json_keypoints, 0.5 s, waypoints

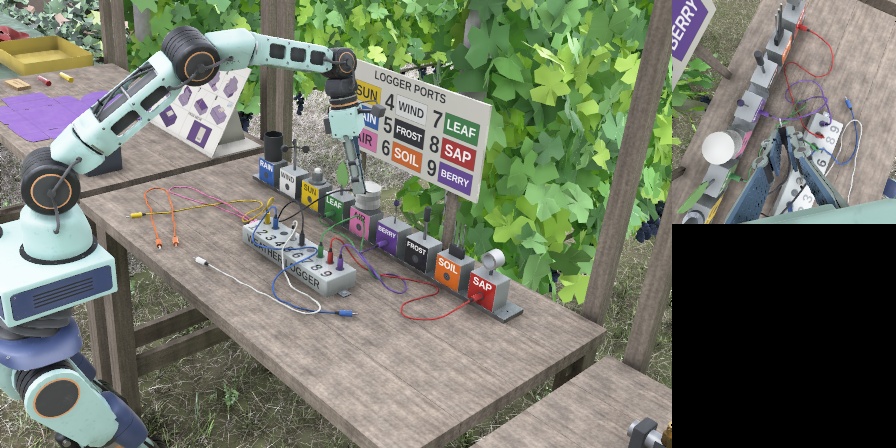R 664 -195 207, 8 -26 -96, -78 -61 10, 11. Base. Camera -453 -1362 922, 60 66 -45, 76 -65 5
{"arm": {"points": [654.9, -164.0, 322.3, 676.5, -185.1, 205.1, 651.9, -204.4, 208.3]}, "base": [0.0, 0.0, 0.000]}

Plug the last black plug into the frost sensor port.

{"arm": {"points": [659.1, -257.5, 218.6, 686.4, -283.1, 104.2, 682.6, -302.5, 109.4]}, "base": [0.0, -0.2, 0.000]}
